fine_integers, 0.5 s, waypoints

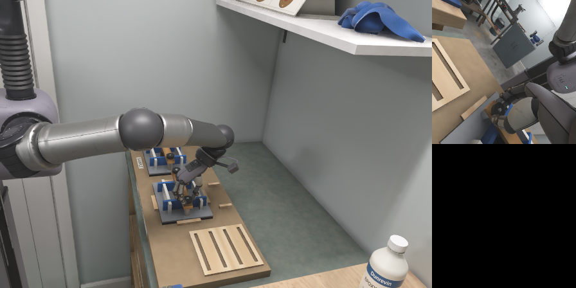R 458 -155 95, 0 0 -100, -99 -15 0, 19, tips 11 22 104, 22 53 105, 5 55 105, -9 36 47. Base. Camera 236 -925 679, 31 84 -45, 95 -31 9
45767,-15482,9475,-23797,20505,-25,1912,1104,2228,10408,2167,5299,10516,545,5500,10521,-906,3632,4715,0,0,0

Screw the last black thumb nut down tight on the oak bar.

45851,-15502,9498,-21488,22926,12,0,2544,4831,9411,1771,3884,10011,421,4086,9921,-858,3598,4705,6,-2,-1
